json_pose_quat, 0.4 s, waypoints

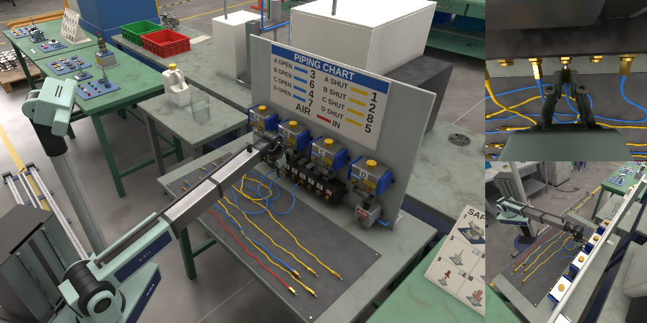R 482 815 66, 14 23 -96, 85 -53 -1, 14. Base. Camera 750 -449 1125, -27 75 -61, 95 31 -4
{"arm": {"position": [0.482, 0.815, 0.066], "rotation": [0.067, -0.867, -0.480, -0.115], "gripper": 0.014}, "base": [0.000, 0.000, 0.000]}

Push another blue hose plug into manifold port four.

{"arm": {"position": [0.487, 0.822, 0.066], "rotation": [0.069, -0.867, -0.479, -0.120], "gripper": 0.000}}
